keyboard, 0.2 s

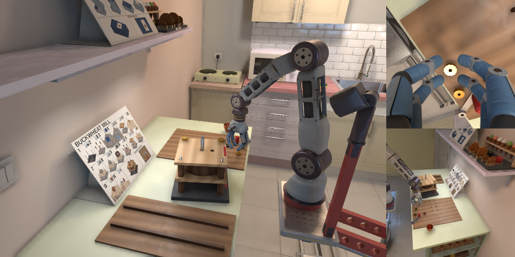R 236 673 1211, 0 100 0, -76 0 65, 22, tips 18 -19 146, 18 19 147, -18 19 146, -18 -19 146. Base. Camera 746, 1 43 90, 100 -1 0

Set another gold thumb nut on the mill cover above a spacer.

> d13 f21 w7 q4
